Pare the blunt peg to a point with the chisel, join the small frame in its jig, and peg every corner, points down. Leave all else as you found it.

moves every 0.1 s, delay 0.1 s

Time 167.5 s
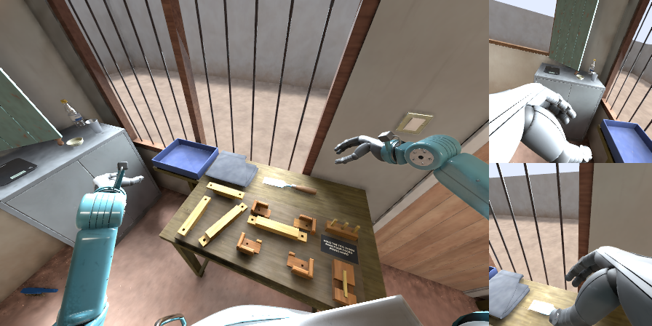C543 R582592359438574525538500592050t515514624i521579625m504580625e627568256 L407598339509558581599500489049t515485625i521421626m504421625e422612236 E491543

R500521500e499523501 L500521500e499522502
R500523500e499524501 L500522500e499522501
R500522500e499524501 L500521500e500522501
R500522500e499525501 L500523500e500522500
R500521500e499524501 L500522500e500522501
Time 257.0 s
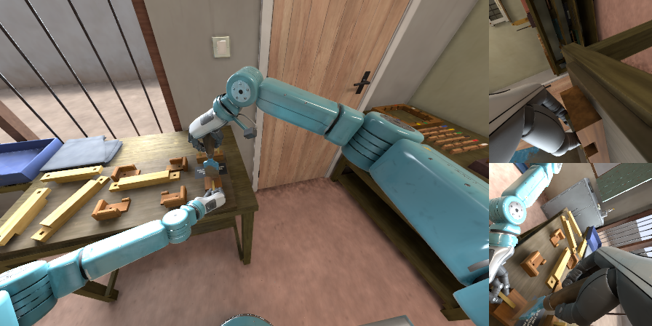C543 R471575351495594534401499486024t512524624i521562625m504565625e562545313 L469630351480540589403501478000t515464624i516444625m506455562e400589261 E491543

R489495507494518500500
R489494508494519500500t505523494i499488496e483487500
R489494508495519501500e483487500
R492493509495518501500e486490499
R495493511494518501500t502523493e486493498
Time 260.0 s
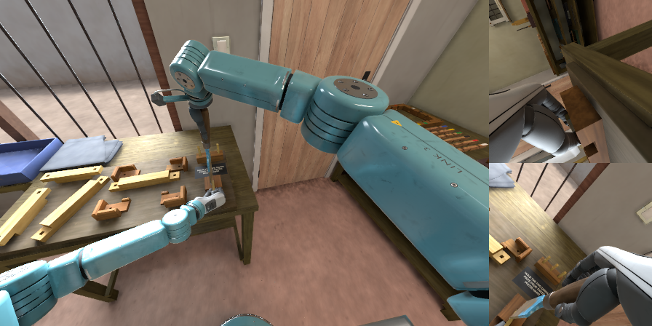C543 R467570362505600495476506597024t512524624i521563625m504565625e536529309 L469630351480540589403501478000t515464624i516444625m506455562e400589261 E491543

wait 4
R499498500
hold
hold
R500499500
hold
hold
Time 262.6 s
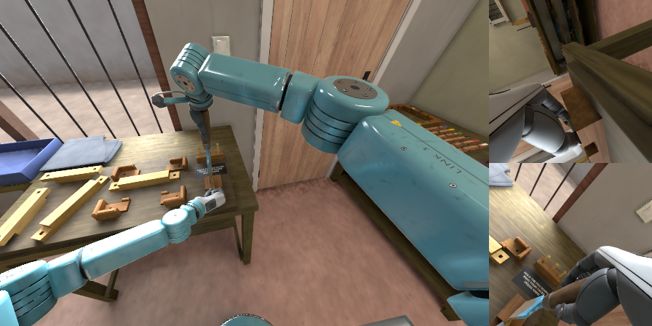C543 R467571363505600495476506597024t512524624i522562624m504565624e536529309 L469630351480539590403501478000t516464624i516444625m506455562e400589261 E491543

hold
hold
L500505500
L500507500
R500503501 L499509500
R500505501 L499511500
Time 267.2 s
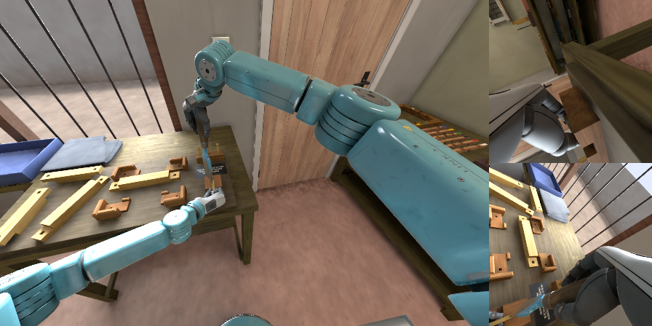C543 R465569361506600503421503561024t513524624i522563624m504565624e544533312 L469631352480539590403501477000t514464624i516444625m506455562e401591261 E491543

R502501497502481501500 Lt503489497
R502501496503480501500 Li502511496
R503500497503480501500 Lt503490497
R503501496503481500500
R502502497502481500500 Li502510496
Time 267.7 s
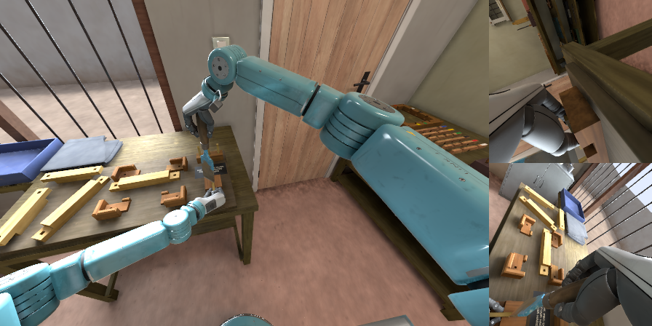C543 R467569359503600509406500533024t513525624i522563624m504565624e548536313 L469631352480539590403501477000t514464624i516444625m506455562e401591261 E491543

R501501497503481500500
R501502497503481500500
R502501497503481500500t502522493m501493498 Lt503489497i502512496
R501501497503481500500 Lt503487496i502513495
R501501497503483500500
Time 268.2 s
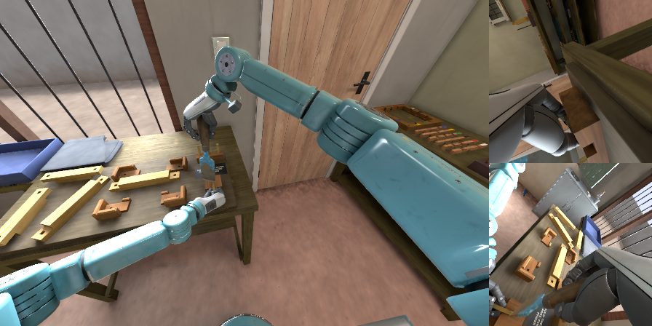C543 R468570357499599515400499496024t513524624i522563624m504565625e548539313 L469631352480539590403501477000t514464624i516444625m506455562e401591261 E491543

R501501498502487500500
R501501500501491500500 Lt503488496
hold
hold
R500499501
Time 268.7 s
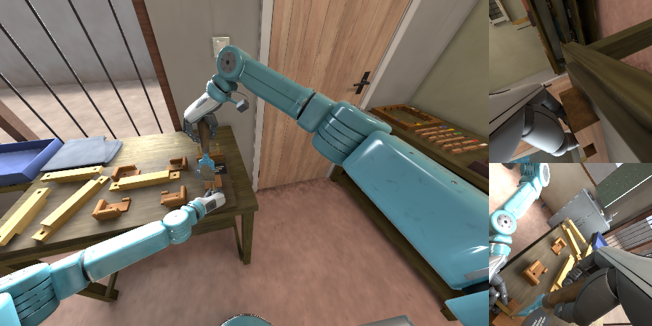C543 R468571356496598517402500478024t513524624i522563624m505565625e545540313 L469631352480539590403501477000t514464624i516444625m506455562e401591261 E491543

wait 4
R500500503
hold
hold
hold
R501500497502498499500t501522493e506497501 L500508500
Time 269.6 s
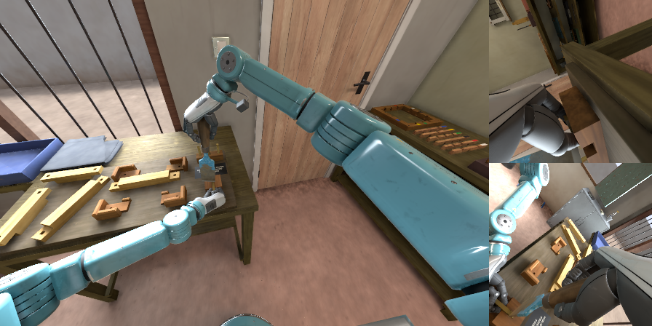C543 R468571356496598517402500478024t513524624i522563624m505565625e545540313 L469631352480539590403501477000t514464624i516444625m506455562e401591261 E491543

R502501491504495498500 L500506500
R503502482507491497500
R504503475509489496500
R505506470511490496500
R506509468512492497500
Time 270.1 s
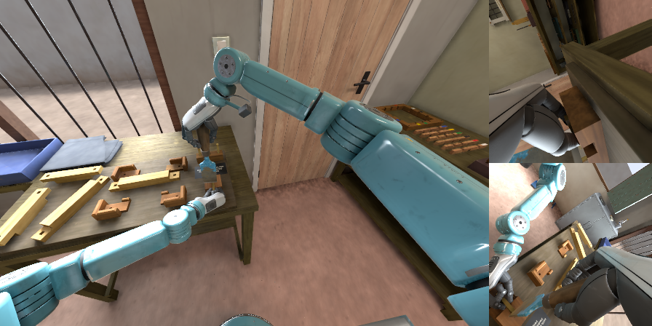C543 R469571350498597526405507468024t513524624i522563624m505565625e551540313 L469631352479539590403501477000t514464624i516444625m506455562e401590261 E491543

R507512468513495500500
R508516468514498502500e528506500
R508519468515500502500e528506498
R507521468515500502500e521508498
R507522470514500503500
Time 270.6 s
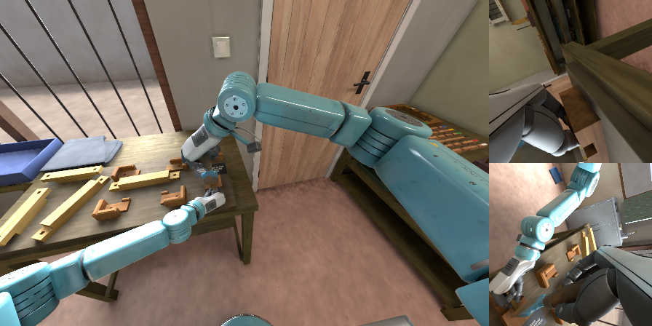C543 R472577334495587550408515464024t512525624i522563624m504565625e565543314 L469631352479539590403501477000t514464624i516444625m506455562e401590261 E491543

R507522474513500503500
R505518481509500502500
R503512488505500500500
R501507494502500499500
hold
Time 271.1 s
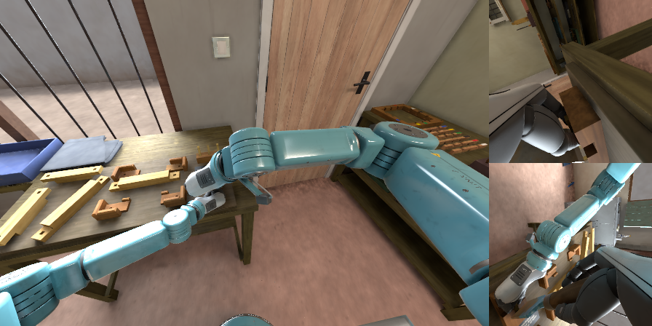C543 R475585322491573568407518468024t511524624i522562624m504565625e571549312 L469631352479539590403501477000t514464624i516444625m506455562e401590261 E491543

hold
hold
R500499502497502501500t504522494m500492497
R501497502496503501500
R501496501496503500500
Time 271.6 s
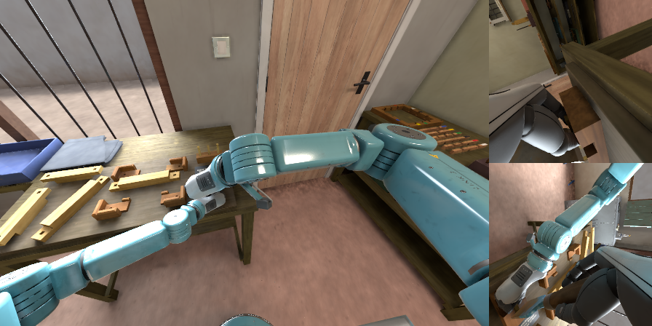C543 R475585322491573568406517469024t512524624i522562624m504565625e571550312 L469631352480539590403501477000t514464624i516444625m506455562e401590261 E491543

R501496500 L499506500
R500503500497500499500
R500511501
R500517502
R500520505498501499500
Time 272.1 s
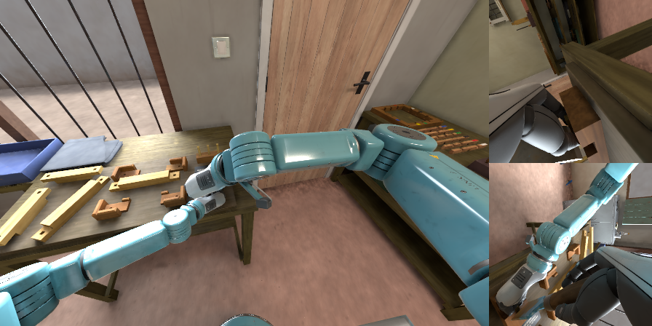C543 R475585321491574567406516469024t511524624i522561624m504565624e571550313 L469631352479539590403501477000t514464624i516444625m506455562e401590261 E491543

R499518511t506524493m501495498
R499516516 Lt502487496i503514495
R499514518
R499506512t507523494i499495499m500492498
R499502508 Li502513495
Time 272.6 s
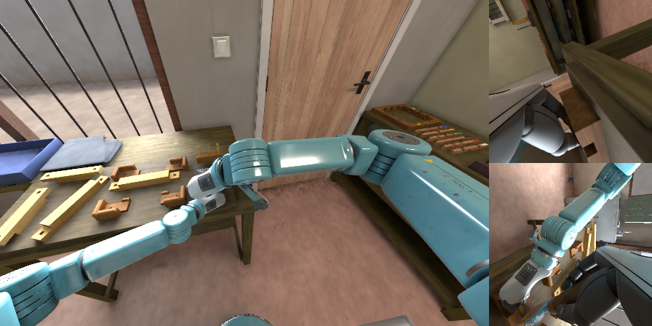C543 R474590325492573567406517471022t510525624i521557623m504566625e571553312 L469630352480539590403501477000t514463624i517444625m506455562e401590261 E491543

R498502508
Lt501489496
Li502512496
Lt502489497
hold
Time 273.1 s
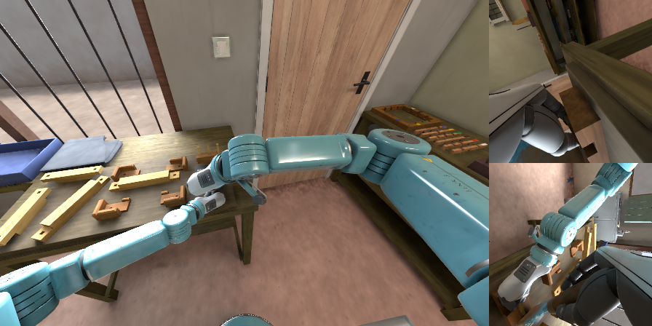C543 R474590327492574567406517470022t510525624i521557623m503566625e570552312 L469631352480539590403501477000t513463624i516444625m506455562e401590261 E491543

hold
R498497506496502501500
R496490510494505501500 Lt502491497i501510496
R495482515490506501500 Lt502492498i501509497
R495476516488505501500 Lt502493498i501508497
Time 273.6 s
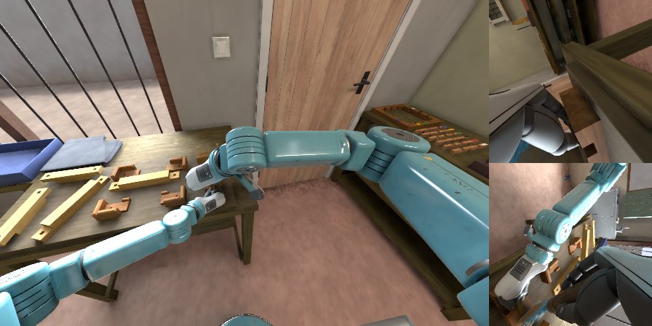C543 R473587329494577564405515474022t511525624i521558624m503566625e569551312 L469631352480539590403501477000t513463624i516444625m506455562e401590261 E491543

R496476514489503500500
R498481511492501499500
R499489506t502521494i499493497m501491496
R499495502499500500500 Lt503492498i502510497
Lt503491497
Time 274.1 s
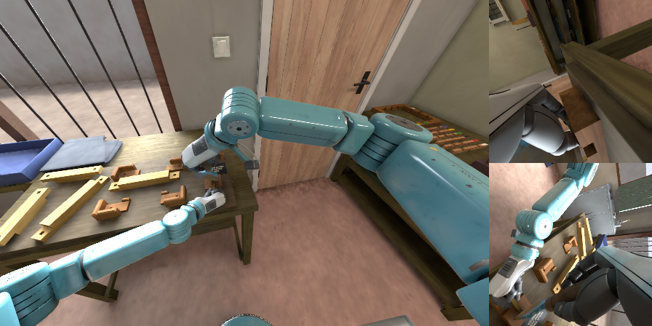C543 R472579334497585552404512475022t514526624i521559624m503566625e566545313 L469631352480539590403501477000t513463624i516443625m506455562e401590261 E491543

Rt500521494
Lt503492497
R500498502500498499500 Lt503492498
R501497506499494497500e499493500 Li502509497
R501495508498490496500e495491501 Li502510497
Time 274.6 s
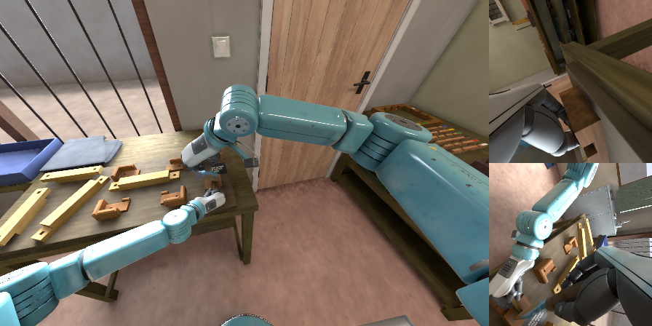C543 R472579334497586551405513473022t513525624i521559624m504566625e566545313 L469631352480539590403501477000t513464624i516444625m506455562e401590261 E491543

R500495509497489495500t499521494m501490496
R500494509497490495500
R500494509497490495500 Lt502493498i501508497
R500494511496492496500 Li501507497
R498493513494496497500 Lt502494499i501507498m500500501
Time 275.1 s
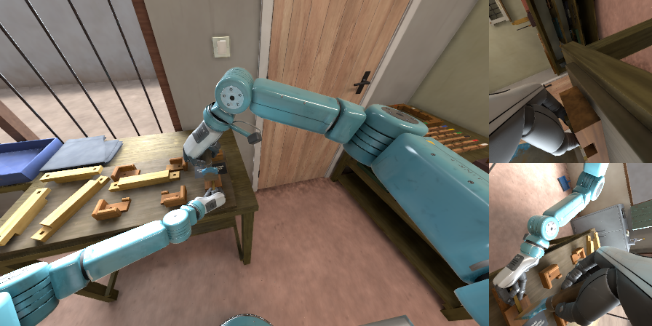C543 R472576338496590544413519455022t512526624i521559624m504566625e562542314 L469631352480539590403501477000t513464624i516444626m506455562e401590261 E491543

R497492514492499498500
R496492513492500498500 Lt503492498i502509497
R497494511493500498500 Lt503493498
R498497508495500499500 Lt502495498i501507497
R499503506t499520493i500494498 Lt502496499i501506498m500500501
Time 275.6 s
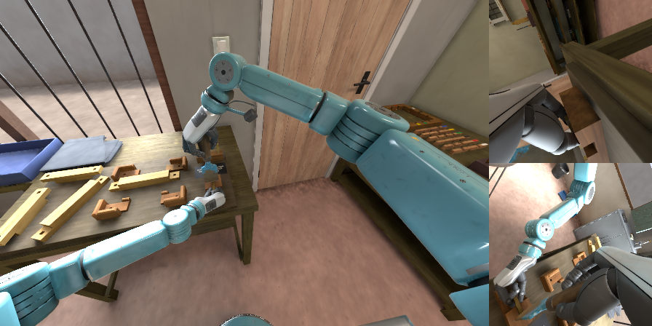C543 R471573344499595531414516451022t511525624i521559624m504566625e553539313 L469631352479539590403501477000t514463624i516443626m506455563e401590261 E491543

R499510505 Lm500501502
R500514504 Lt503492498i502510497
Lt502490497i502512496m500500499
Rt506523494i499494498m500494498
Lt502491497i502511496
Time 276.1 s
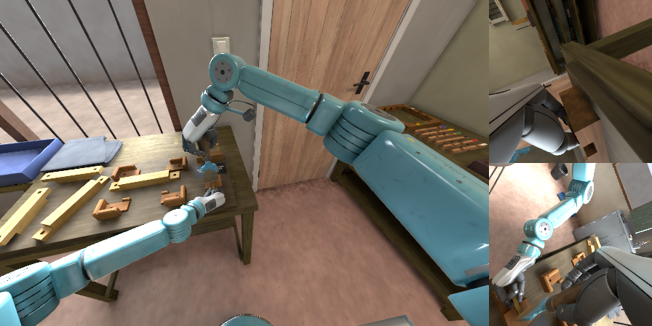C543 R470574345498595531414515450022t510524624i522557623m504565625e551540314 L469631352479539590403501477000t514463624i516443625m507456564e401590262 E491543

Lt502492498i502510497
Rt504520495i499496499 Lt502493498i502509497
Rt504516496i499498499m501496499
Rt504513497i499500500m501497499
Rt503511498i499501500 Lt502494498i501508497
R501513505t503509498i499501500m500498499
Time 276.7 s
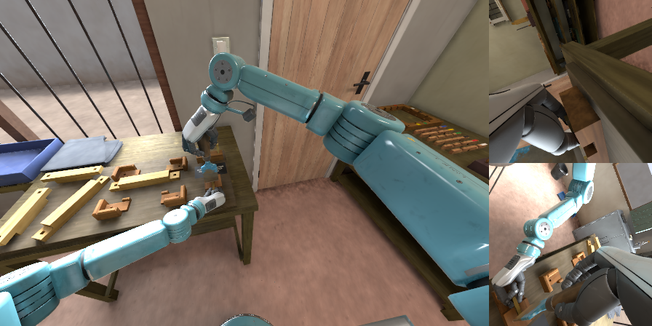C543 R470574345498595531414515450022t513525624i521559623m504566625e551540314 L469631352479539590403501477000t514464624i516443626m507455563e401590262 E491543

R500513506501500500500t502508499i500502501
R500513507502500501500m500498500 Lt502492498i502510497
R500512508503500501500t502507499 Lt502490497i502512496
R500512508504500502500i499501500 Lt502489497
R500513507504500502500 Lt502490497
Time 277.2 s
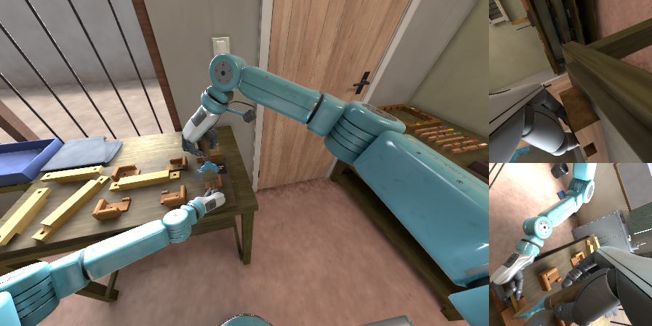C543 R470574346496594534414515450025t515524624i522562625m504566625e551540314 L469631352479539590403501477000t514464624i516443625m507455563e401590262 E491543

R500513507504500502500t500507499 Lt502491497i502511496
Ri500499500m500499500 Li502510497
Lt502492498
Rt499507499 Lt502493498i502509497
hold
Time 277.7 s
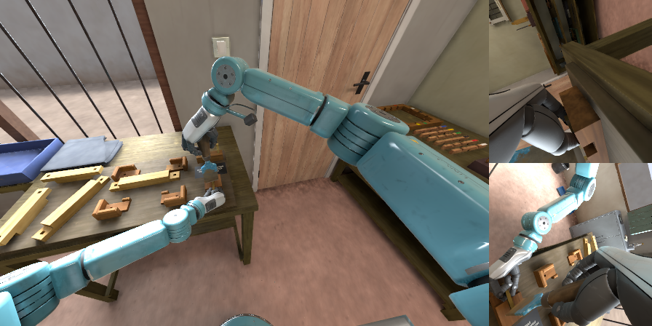C543 R469574347493592539414515451026t517524625i521564625m504565625e553541314 L469631352479539590403501477000t514464624i516443625m507455563e401590262 E491543

Lt501494498i501508497
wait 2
Rt499512498i499495499m500498499 L500504500t501497499i501504499
Rt500519495i499490497m500495498 L500502500t501500500i500500501
Rt500524493i499488496m500494497 L500501499t500501500i500499500
R501512506 L500502500t500502500i500499500
R500509506500503500500t500524493i499487496m500493498 Lt500502500i500498499
R498506507499506501500 L500502500t500503500i500497499
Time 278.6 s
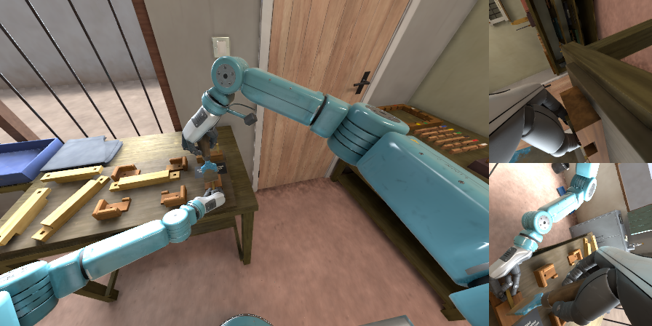C543 R469573347494592539414515451024t517525624i521563625m504564624e553541314 L469630352479539590403500477002t514466624i516441626m507455563e400590262 E491543

R496501508498510501500e498495500 L500498499499500500500t500506500i499492499m500500502
R494496510497515501500 L501495497498500500500t501505500i499491500m500501507
R493494510497518502500 L501492497497500500500m500500505
R492493508498519502500 L500491497i500499500m500500503
R492493507498519501500 L500491496498501500500i500502500m500500502
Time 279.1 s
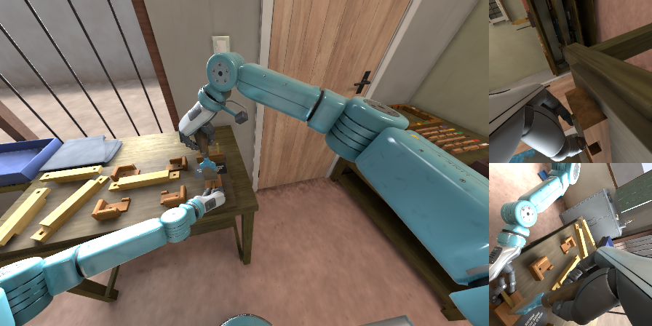C543 R467572350501594534405511472024t517525625i521564625m504565625e551538313 L469628350479542588403500477012t515471624i515432625m507456569e399588262 E491543

R492494507498519501500 L500493496498501500500m500500502
R492494508498519501500 L500495498
R493494509497519500500 Lm500500502
R494495508497519501500
R496496508498519501500 Lm500500502
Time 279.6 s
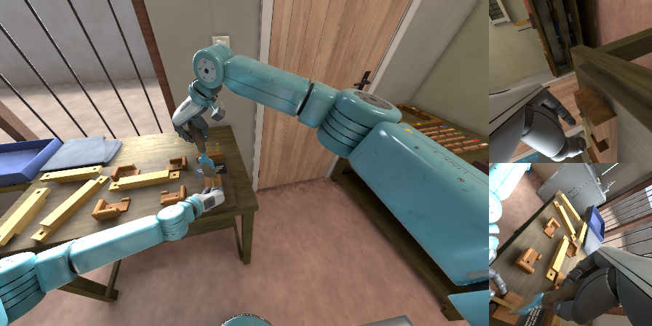C543 R463569354511596526401510506024t517525625i521564625m504565625e546534312 L469626349480544588402500478011t515472624i515434625m507456571e397585263 E491543

R499496509498518502500e492492499 Lm499500502
R501497510497518502500e495492498
R501497509497519502500 Lm500500502
R501497509497519502500
R501496509498519503500 Lm500500501
